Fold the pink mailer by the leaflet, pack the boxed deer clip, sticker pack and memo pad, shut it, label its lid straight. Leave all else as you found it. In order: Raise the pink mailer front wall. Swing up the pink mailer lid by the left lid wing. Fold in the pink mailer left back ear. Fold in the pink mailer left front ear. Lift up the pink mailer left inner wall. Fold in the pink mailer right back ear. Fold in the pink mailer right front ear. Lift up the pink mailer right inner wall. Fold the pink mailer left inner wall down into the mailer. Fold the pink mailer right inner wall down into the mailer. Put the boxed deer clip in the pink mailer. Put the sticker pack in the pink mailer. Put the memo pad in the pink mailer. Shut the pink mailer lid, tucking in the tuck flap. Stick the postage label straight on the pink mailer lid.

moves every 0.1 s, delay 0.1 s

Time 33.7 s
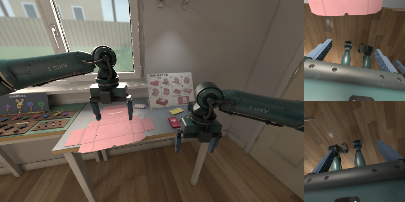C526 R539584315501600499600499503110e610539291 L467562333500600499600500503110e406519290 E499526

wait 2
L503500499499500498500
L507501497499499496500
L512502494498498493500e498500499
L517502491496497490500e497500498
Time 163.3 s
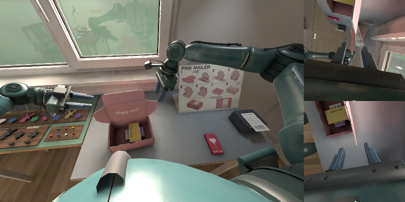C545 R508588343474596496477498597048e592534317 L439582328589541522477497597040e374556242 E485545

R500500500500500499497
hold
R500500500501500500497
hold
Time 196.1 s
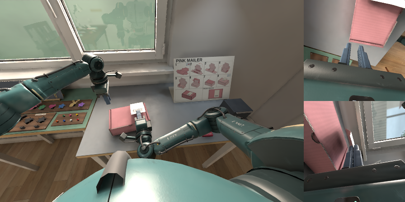C545 R480610337474509596497400508000e563586310 L444603349500600499524500403019e406550284 E485545

hold
hold
hold
hold
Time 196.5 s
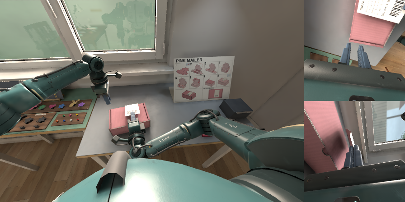C545 R475610336474509596497400508000e558588309 L444603349500600499524500403019e406550284 E485545

hold
R498507499 L513504501
R497513497500499500500 L527508502501499500500
R498516496 L534510503
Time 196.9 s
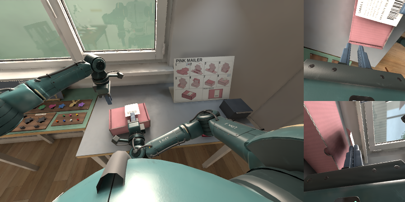C545 R475612335474509596497400508000e558588308 L448605349500600500525500403019e407550285 E485545

R499515496 L533509503502499501500e520501510
R500513496 L533510503
R500509497 L533510503501499500500
R500505499 L531512503501499500500
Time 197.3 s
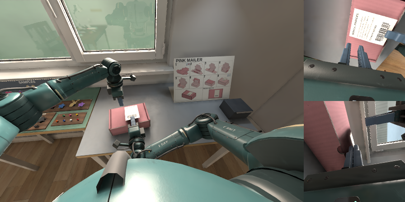C545 R475618334473509596497400508000e557591306 L462608351499600502526502403019e416551289 E485545

L527515502501499500500
L517519501501499500500
L507520500
L500520500
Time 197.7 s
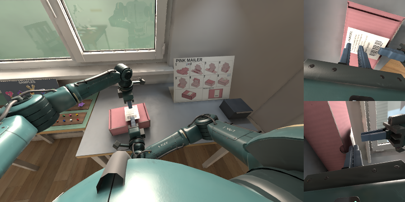C545 R474619334473509596497400508000e557592306 L471615351499600503528503404019e424555291 E485545

L499517500
L500514500
L500511500
hold
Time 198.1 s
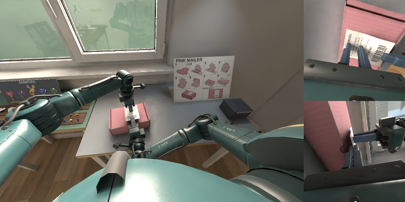C545 R474619334473509596497400508000e557592306 L471622351499600503527503404019e426558291 E485545

L500506501
hold
hold
R500497500500500500511
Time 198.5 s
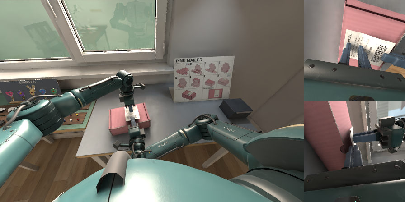C545 R474619334473509596497400509000e557592306 L471622351499600502527502404019e426559291 E485545

R500494500
hold
R502499497
R509499487499500500500e505500500
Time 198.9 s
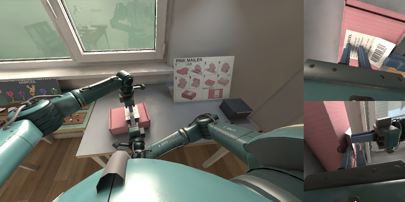C545 R475617334473509596497400509011e557591306 L471622351499600502527503404019e426559291 E485545

R519497478498500500500e512500499 L500502500
R529495485495500499500 L501491497
R537493498492500498500 L503479491
R540491506492500497500 L506478482501500500500e484489498
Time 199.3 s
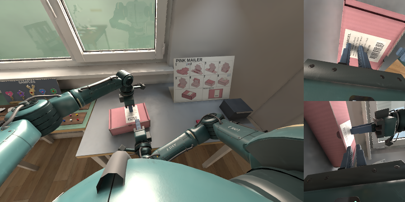C545 R484616327473515595496401514011e563591306 L472620350499600503527503404019e425559290 E485545

R540491507491500497540 L507489473501500500500
R537492511489501497540e541475504 L508503471501500500500
R535492515488501497540e539472503 L506512477
R533492517488500497540e539470500 L504515487
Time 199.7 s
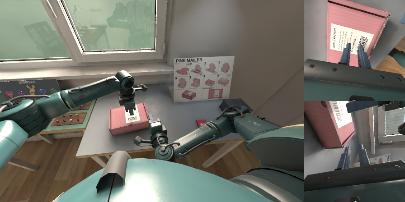C545 R500612331474530592492405529025e581582308 L475617340499600505527505404019e418557289 E485545

R533493516487500496540e539469496 L501513496
R533492516487500496500e537467493 L500512500
R532492515487500497500e535465491 L500512500
R527493513489500497500e529471490 L500508500
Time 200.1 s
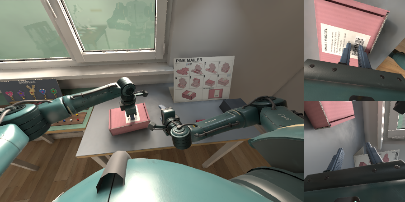C545 R514609338476548584487412546061e598569307 L475623338499600504527504404019e418560288 E485545

R521495510491500498500
R512498506
hold
hold
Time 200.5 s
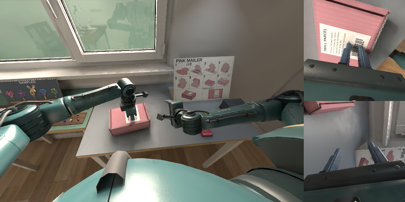C545 R522607342477557579485418555070e608559303 L475623338499600504527504404019e418560288 E485545

hold
hold
hold
R500501501
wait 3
L494484498500500500540
L485466496500500500540
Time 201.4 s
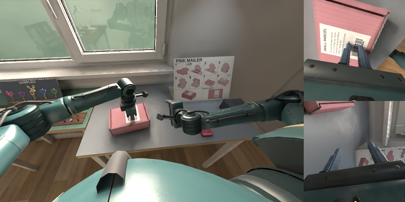C545 R522607342477557579485418555070e608560303 L475623338499600504527504404019e418560288 E485545

L470462492500500500540
L458473487499500500540
L451480486499500500537
L450482486498500500500
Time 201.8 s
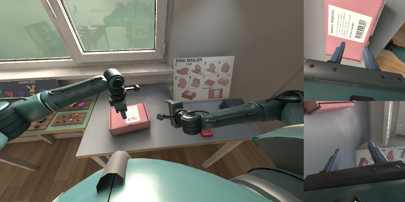C545 R522607342477557579485418555070e608559303 L464610334499600504528504404052e406555284 E485545

L450483485e464488474
L450483485498500500500e466488472
L450483485e469489471
L452484486498500499500e472490470
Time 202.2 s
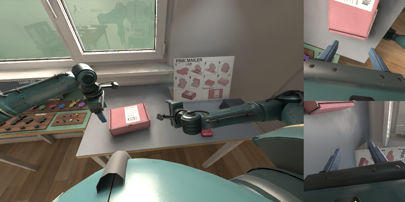C545 R522607342477557579485418555070e608560303 L440601327499600501527502404080e388549269 E485545

L458486488
L467489491499500500500
L482494495
L494498498
